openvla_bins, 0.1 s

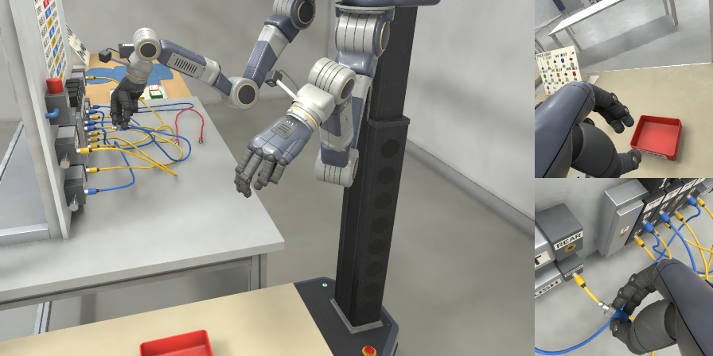R -401 -147 1300, -1 100 9, -68 -7 73, 9, tips 16 37 123, 23 61 125, 6 60 124, -10 43 56, -22 42 51. L -27 13 841, -33 85 41, 55 -17 82, 27, tips 15 -26 124, 23 -68 125, 6 -68 126, -10 -41 66, -22 -39 60. Base. Camera 1492, 1 -89 -45

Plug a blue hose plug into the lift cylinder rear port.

124 129 128 125 140 133 0 128 128 128 128 128 128 128 128 128 128 128 128 128 128 128 128 128 128 128 128 128 72 128 128 128 128 128 128 128 128 128 128 128 128 128 128 128 128 128 128
